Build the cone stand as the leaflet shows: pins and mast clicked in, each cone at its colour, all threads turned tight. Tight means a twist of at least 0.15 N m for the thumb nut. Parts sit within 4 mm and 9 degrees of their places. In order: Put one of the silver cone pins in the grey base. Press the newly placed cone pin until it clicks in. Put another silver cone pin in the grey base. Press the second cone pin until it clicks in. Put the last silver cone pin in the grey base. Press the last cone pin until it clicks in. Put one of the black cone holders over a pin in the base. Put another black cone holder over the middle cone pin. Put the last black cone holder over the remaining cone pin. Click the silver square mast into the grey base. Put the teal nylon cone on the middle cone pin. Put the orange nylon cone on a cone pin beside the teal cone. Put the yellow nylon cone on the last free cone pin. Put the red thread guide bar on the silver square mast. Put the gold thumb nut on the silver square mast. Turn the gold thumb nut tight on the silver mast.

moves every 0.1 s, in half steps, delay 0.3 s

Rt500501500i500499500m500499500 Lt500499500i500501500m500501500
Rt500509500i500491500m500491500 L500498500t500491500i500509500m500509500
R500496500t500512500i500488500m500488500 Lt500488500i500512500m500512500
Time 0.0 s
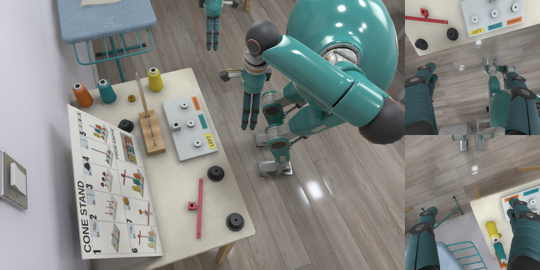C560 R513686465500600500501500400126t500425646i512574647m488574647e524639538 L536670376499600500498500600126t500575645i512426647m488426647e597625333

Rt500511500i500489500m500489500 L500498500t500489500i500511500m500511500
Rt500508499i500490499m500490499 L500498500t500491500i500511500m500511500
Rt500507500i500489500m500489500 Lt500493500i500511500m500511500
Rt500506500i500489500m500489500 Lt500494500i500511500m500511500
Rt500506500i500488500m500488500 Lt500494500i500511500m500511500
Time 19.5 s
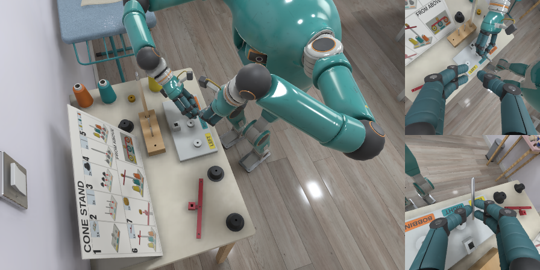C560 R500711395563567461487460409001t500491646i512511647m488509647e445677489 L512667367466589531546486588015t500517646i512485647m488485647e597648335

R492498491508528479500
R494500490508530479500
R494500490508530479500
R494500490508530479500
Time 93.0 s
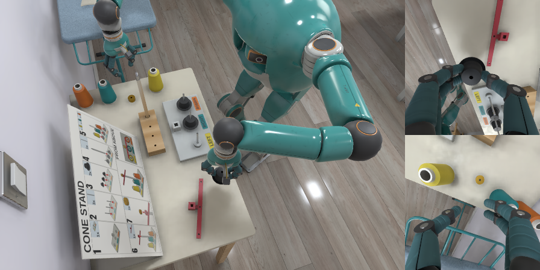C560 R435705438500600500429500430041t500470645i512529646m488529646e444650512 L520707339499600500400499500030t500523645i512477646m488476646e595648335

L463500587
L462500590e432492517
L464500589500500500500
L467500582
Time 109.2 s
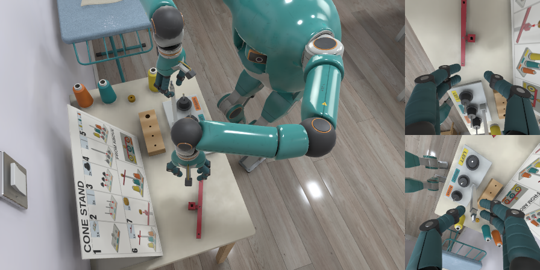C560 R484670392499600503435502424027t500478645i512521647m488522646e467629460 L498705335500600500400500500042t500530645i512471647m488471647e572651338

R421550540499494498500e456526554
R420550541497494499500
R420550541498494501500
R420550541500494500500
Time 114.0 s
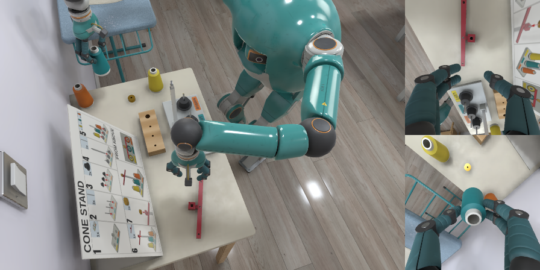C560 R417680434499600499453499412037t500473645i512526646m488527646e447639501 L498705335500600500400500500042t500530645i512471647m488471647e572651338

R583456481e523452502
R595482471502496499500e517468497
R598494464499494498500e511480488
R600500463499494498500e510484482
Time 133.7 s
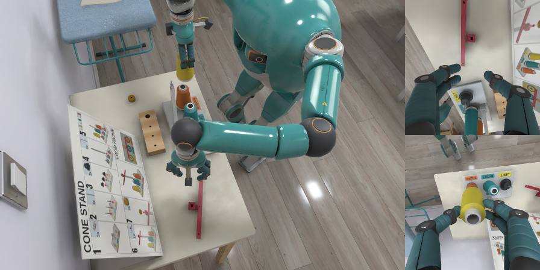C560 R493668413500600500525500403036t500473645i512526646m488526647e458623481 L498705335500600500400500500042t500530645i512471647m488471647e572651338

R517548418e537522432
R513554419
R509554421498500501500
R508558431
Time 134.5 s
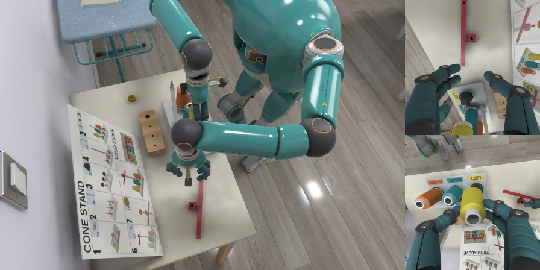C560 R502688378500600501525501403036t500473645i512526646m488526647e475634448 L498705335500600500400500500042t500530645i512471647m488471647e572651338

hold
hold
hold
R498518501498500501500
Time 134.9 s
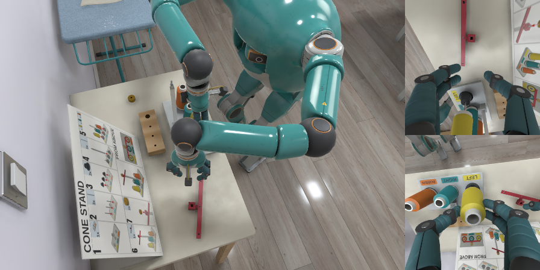C560 R502691376500600500525500403036t500473645i512526646m488526647e477637445 L498705335500600500400500500042t500530645i512471647m488471647e572651338

R498538504
R499550503e492518498
R500552500e495518496
R500554500e493522497
R500552500
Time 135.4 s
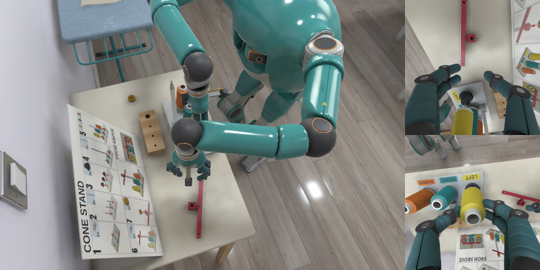C560 R502695376499600499525500403036t500473645i512526646m488526647e476639446 L498705335500600500400500500042t500530645i512471647m488471647e572651338

R501536502
R500520500
R500512500
R500510500t500511497i500492498m500491498
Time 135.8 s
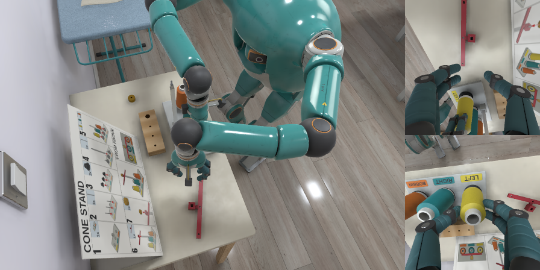C560 R502707376499600500525500403036t500473645i512526646m488526647e474644445 L498705335500600500400500500042t500530645i512471647m488471647e572651338

Rt500504499i500497499m500497499
Rt500499500i500501500m500501500
Rt500498500i500502500m500502500
Rt500497500i500503500m500503500
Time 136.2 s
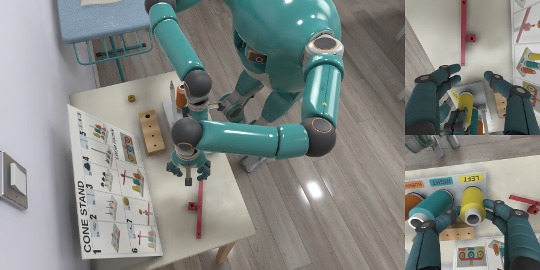C560 R502710376499600499525499403037t500472645i512526646m488526647e474645445 L498705335500600500400500500042t500530645i512471647m488471647e572651338

Rt500497500i500503500m500503500
Ri500503500m500503500
Rt500499500
hold
hold
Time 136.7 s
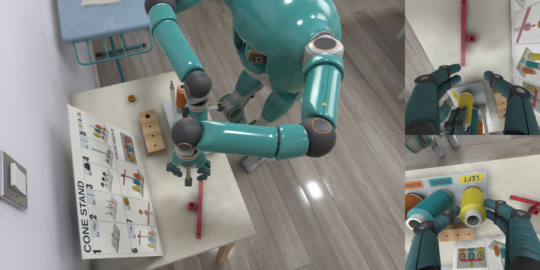C560 R502710376499600499525500403043t500469645i512529646m488529647e474646445 L498705335500600500400500500042t500530645i512471647m488471647e572651338

R499462503t500499500 L500506496500514500500t500497500i500503500m500503500
R497422507 L499512491500530500500t500496499i500504499m500503499
R489404521497500502500e492444529 L500514488500534500500t500498500i500503500m500503500
R484406538496500505500e483440541 L500514488502534499500t500495499i500505499m500504499
R480406551494500506500e476442553 L501512490502534499500t500501500i500501500m500499500
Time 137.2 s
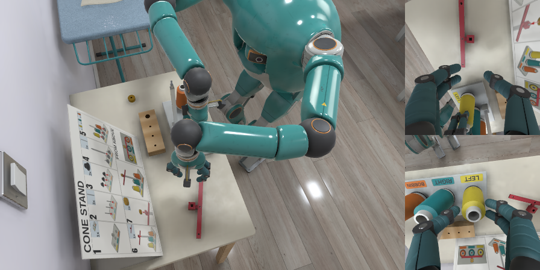C560 R501702377499600499525499403046t500468645i512531646m488531647e474642446 L498706334500600500401500511039t500528645i512473647m488473646e572652337

R477410554494500506500e477446554 L501512490500534500500t500501500m500500501
R477412554494500506500e480450558 L500514488501534502500t500502501m500499501
R477412554494500506500e484454557 L500514488501536502500i500499500
R472414558497500507500e485460559 L500514488500536500500
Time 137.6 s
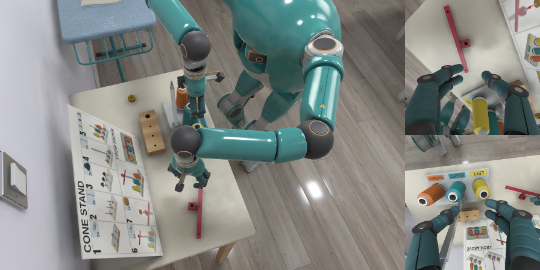C560 R498684385496600495525496403046t500467645i512531646m488531647e470632454 L498709332501600500406500534034t500526645i512475646m488474646e571653337

R467420561497500507500e486462563 L500512488500534500500
R455436564494500506500 L501514490500534500500
R439456569493500507500 L501514490500534500500
R429480571494500506500 L498514489500534500500
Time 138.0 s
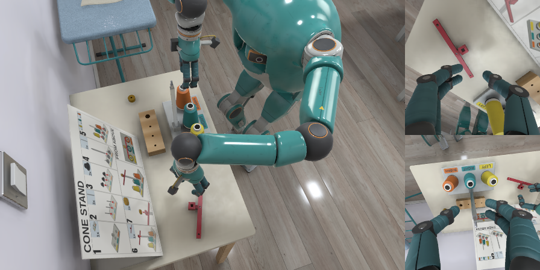C560 R492665398491599491526494404046t500467645i512531646m488531647e466622467 L498712329500600500418500558036t500527646i512475646m488474647e572655337

R422504568494500506500e463514587 L498514489500534500500
R422532556495502508500e465524583 L501514490500534500500
R427556546495502508500e468534572 L501512490500534500500e500500500
R436576530494500506500e471542559 L500512488500534500500
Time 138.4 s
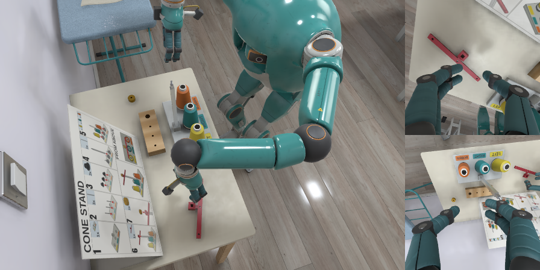C560 R478657413486598485526489404046t500467645i512531646m488531647e459619485 L498715327500600500436500577036t500527646i512474646m488474647e571657337

R443586519494500506500 L498512489500534500500
R449592516494500506500 L500516488500534500500
R450592515494500506500 L500514488501534502500
R449592513494500506500 L501514490500534500500
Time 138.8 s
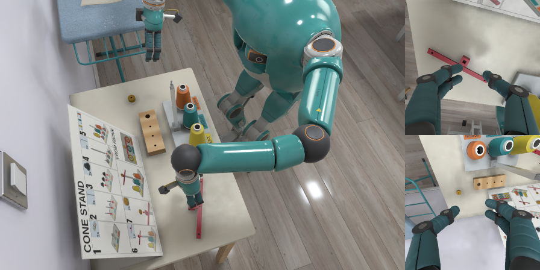C560 R463670422481596481526486404046t500467645i512531646m488531647e452626501 L498718324500600500459500591036t500527646i512474646m488474647e571657337

R449592513493500507500e487540536 L501514490500536500500
R450592515493500507500e491536534 L500512488500536500500
R455586514494500506500e492534529 L500512488500532500500
R472552508 L500508493500518500500
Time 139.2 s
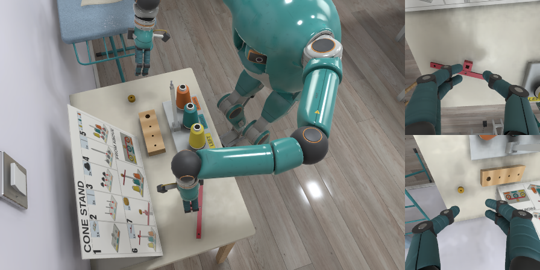C560 R451691425476594477527484405046t500467645i512531646m488531647e448637509 L498721322500600500484500599036t500527646i512474646m488474647e571659337

hold
hold
L501500502500500500500
R500500500
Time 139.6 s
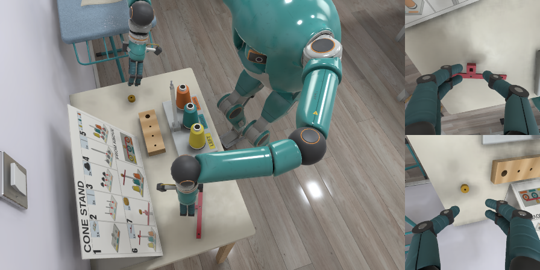C560 R443705427473593474527481406046t500467645i512531646m488531647e446643515 L498723320500600500503500600036t500527646i512474646m488474647e570661337

L500500500
L503510498t500497499i500501500m500502499
L510530496500498500500t500493498i500505499m500506498
L512544497t500497499i500502500m500503499
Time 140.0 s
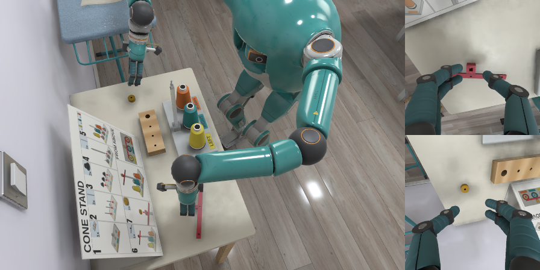C560 R443705427473593474527481406046t500467645i512531646m488531647e446643515 L498723320500600500503500600036t500527646i512474646m488474647e570661337

L506548498t500493498i500506499m500506499
L502538499t500500501i500501500m500500501
Lt500502501i500499500m500499501
L500504500
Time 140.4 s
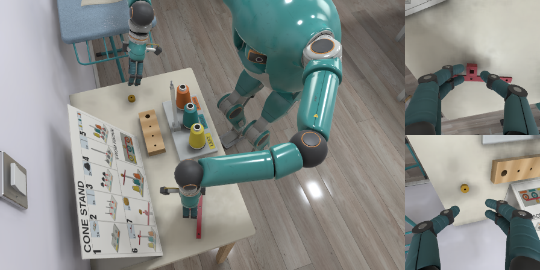C560 R443705427473593474527481406046t500467645i512531646m488531647e446643515 L500730320500600500502500600029t500523644i512477646m488477646e571663336

Lt500498501i500503501m500503501
Lm500504500
Lt500496500m500505500
Lt500495500i500505500m500506500
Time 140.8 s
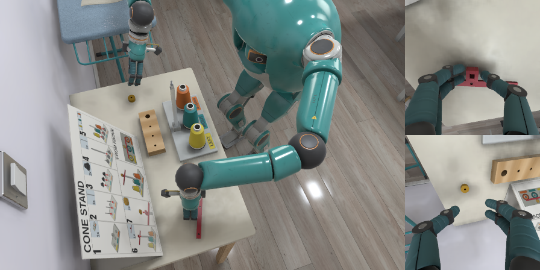C560 R443705427473593474527481406046t500467645i512531646m488531647e446643515 L500734320500600500502500600030t500524645i512477646m488477646e571665336

Lt500495500i500505500m500505500
Lt500498500i500505500m500505500
Lt500497499i500503499m500503499
Lt500491496i500506497m500507497
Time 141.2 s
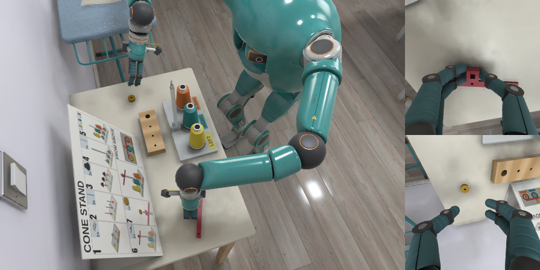C560 R443705427473593474527481406046t500467645i512531646m488531647e446643515 L500734320500600500502500600020t500519646i512482647m488482647e571665336

Lt500485494i500510496m500510496
Lt500484493i500511495m500511495
Lt500484494i500511496m500512496
hold
hold
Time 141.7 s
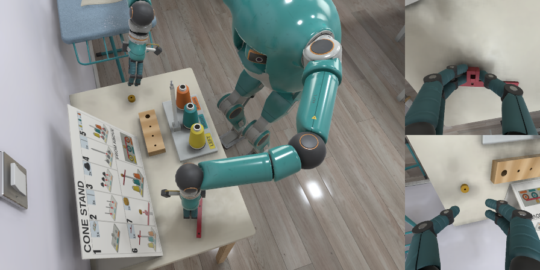C560 R443705427473593474527481406046t500467645i512531646m488531647e446643515 L500734320500600500502500600018t500518645i512484646m488484647e571665336

L500460504
L503422512500498500500
L508404524500494500500
L511402533500492500500
L512400537500492500500e517448501
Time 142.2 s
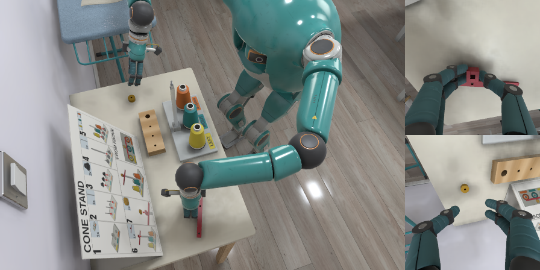C560 R443705427473593474527482406046t500467645i512531646m488531647e446643515 L500730320500600500502500600017t500518645i512484646m488484647e572664336

L513402539500492500500
L513402539502492499500
L512402537502490499500
L510400539500490500500
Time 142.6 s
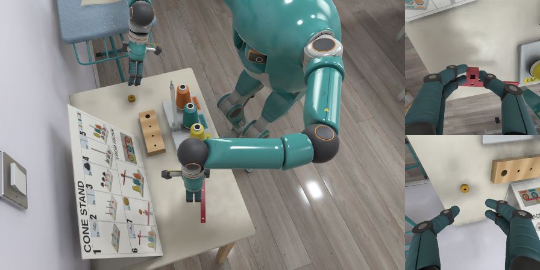C560 R443705427473593474527481406046t500467645i512531646m488531647e446643515 L502706328499600500496500600017t500518645i512484646m488484647e576651336

L510402539499492498500
L512402537499492498500e493452516
L511406543502492499500e498436523
L506414555502492499500e498432527
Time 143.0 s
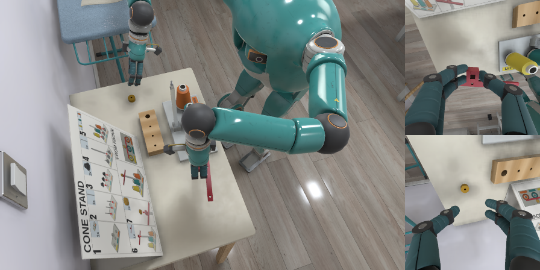C560 R443705427473593474527481406046t500467645i512531646m488531647e446643515 L504687335499600500490500600017t500518645i512484646m488484647e577644338

L500428571500490500500e493436530
L492458588500490500500e488450529
L484480598500490500500e475466525
L473494600500492500500e459478526
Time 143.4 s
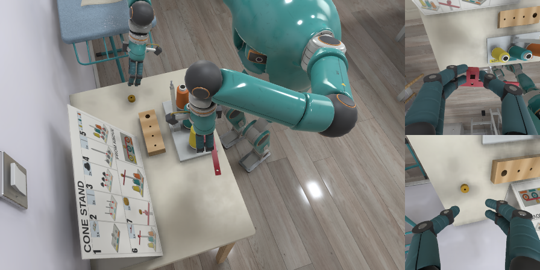C560 R444705427473593474527481406046t500467645i512531646m488531647e446643515 L506666346500600500484500599017t500518645i512484646m488484647e577631342

L462500597500492500500e448482530
L453502594500492500500e436484538
L443500590500492500500e432484545
L437500584500492500500e427488553
